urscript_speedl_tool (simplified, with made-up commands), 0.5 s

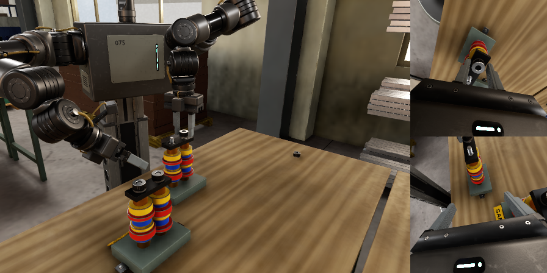R -193 331 663, 47 67 58, 78 0 -63, 110. L -59 320 830, 1 100 -1, 92 -1 -40, 36. Base. Camera 518, 1 37 93, 100 -2 0

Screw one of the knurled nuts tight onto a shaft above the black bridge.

right: speedl(in_tool([0.000, 0.000, 0.000, 0.00, 0.00, 0.00]), a=5)
right: rq_move(0)
left: speedl(in_tool([0.001, 0.001, -0.001, 0.01, 0.01, -0.70]), a=5)
left: rq_move(254)
set_base([0.000, 0.000, 0.000])
